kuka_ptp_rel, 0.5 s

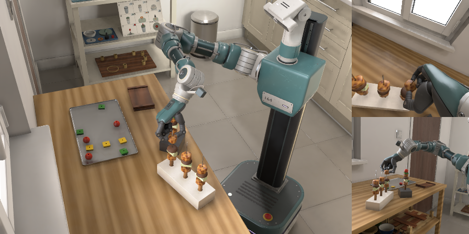R joints 119 53 -106 112 71 -70 95, 579 -141 928, 15 31 -94, 91 -42 1, 16, tips 16 25 107, 17 68 108, 6 45 65, -10 42 58, -22 41 52. Torso joints 494. Base. Camera 1335 469 1820, -61 -48 -63, -63 77 2

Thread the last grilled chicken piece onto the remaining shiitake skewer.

PTP_REL {A1 -2.41, A2 0.51, A3 -0.68, A4 1.23, A5 -3.10, A6 1.28, A7 1.82}
GRIP(0.8)
